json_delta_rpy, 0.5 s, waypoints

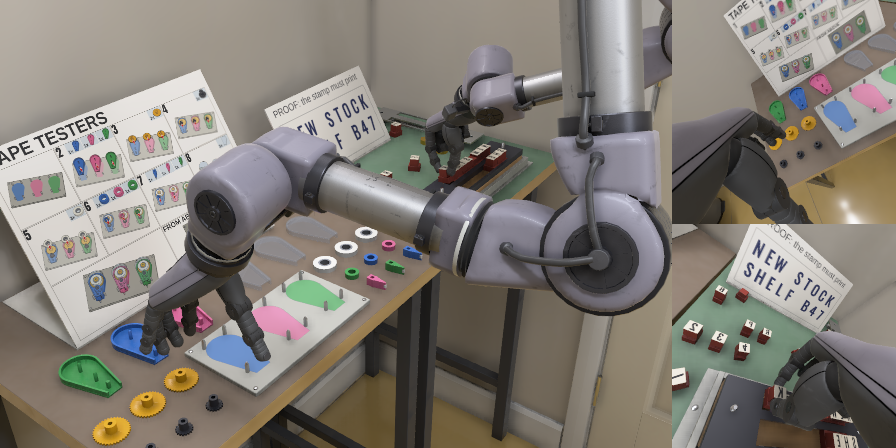R 243 -358 66, -10 2 -99, 80 -59 -9, 3, tips 15 34 124, 22 60 125, 5 45 63, -12 43 56, -28 41 51. L 338 334 167, -19 1 -98, -96 21 19, 96, tips 15 12 123, 26 -105 124, 5 -106 125, -16 -106 122, -40 -102 103. Base. Camera -23 907 708, 31 -80 -51, -94 -35 -2

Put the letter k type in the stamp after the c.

{"right": {"position": {"x": -4.7, "y": 1.3, "z": -9.4}, "rotation": {"roll": -2.1, "pitch": -7.0, "yaw": 0.0}, "grip": 0.00, "thumb": {"thumb_x": 2.1, "thumb_y": 11.3, "thumb_z": -3.3}, "index": {"index_x": -0.9, "index_y": -10.7, "index_z": -3.8}, "middle": {"middle_x": 0.0, "middle_y": 0.0, "middle_z": -0.1}, "ring": {"ring_x": 0.1, "ring_y": 0.0, "ring_z": -0.1}, "little": {"little_x": 0.2, "little_y": 0.1, "little_z": 0.0}}, "left": {"position": {"x": -0.1, "y": 0.0, "z": 0.0}}}
